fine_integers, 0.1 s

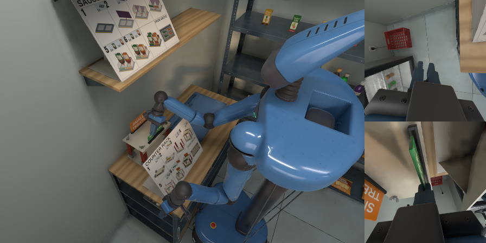R 591 147 1061, 1 42 -91, -100 3 0, 3. L 297 462 957, 28 32 -90, -28 -87 -40, 12. Base. Camera 52 727 1984, 35 -59 -73, -85 -53 2
59141,14664,106124,-19488,20043,4299,270,29680,46184,95651,-27031,4779,-3130,1213,0,0,0

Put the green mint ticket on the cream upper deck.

59112,14711,105756,-19499,20051,4315,2,29705,46170,95643,-27031,4779,-3128,1213,2,12,3
